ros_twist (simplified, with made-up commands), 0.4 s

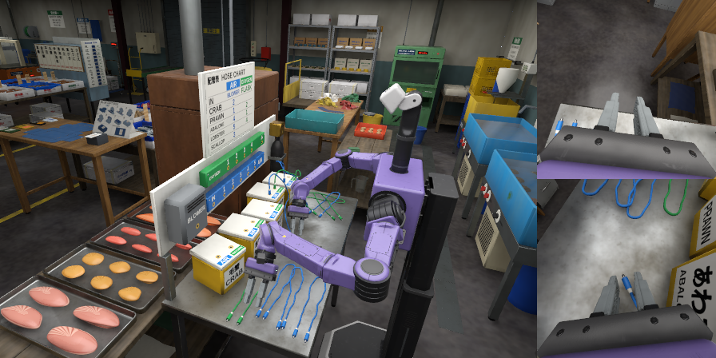R 433 9 48, -14 59 -80, 88 44 17, 28. L 405 570 159, 0 64 -77, 100 0 0, 28. Base. Camera 104 1255 929, 32 -84 -43, -93 -37 3

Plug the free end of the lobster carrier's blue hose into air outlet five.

right_twist: {linear: {x: 0.008, y: -0.002, z: -0.040}, angular: {x: 0.01, y: 0.00, z: 0.01}}
right_gripper: {position: 0.028}
left_twist: {linear: {x: 0.000, y: 0.000, z: 0.000}, angular: {x: 0.00, y: 0.00, z: 0.00}}
left_gripper: {position: 0.028}
cmd_vel: {linear: {x: 0.000, y: 0.000}, angular: {z: 0.000}}
